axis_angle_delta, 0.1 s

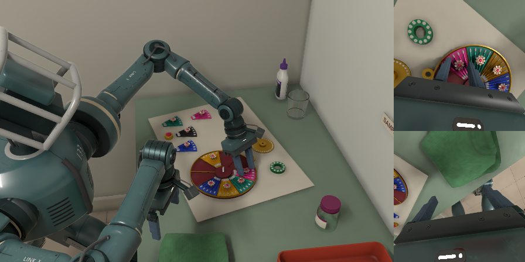R 349 45 153, 0 0 -100, 0 -100 0, 110. L 472 399 34, 32 -17 -93, -48 -88 0, 39. Base. Camera 672 -567 963, -28 73 -62, 94 33 -3

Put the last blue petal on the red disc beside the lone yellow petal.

left position: 0.0 0.0 0.2; rotation: 0.40 -0.77 -0.50 0.1
base: 0.0 0.0 0.0
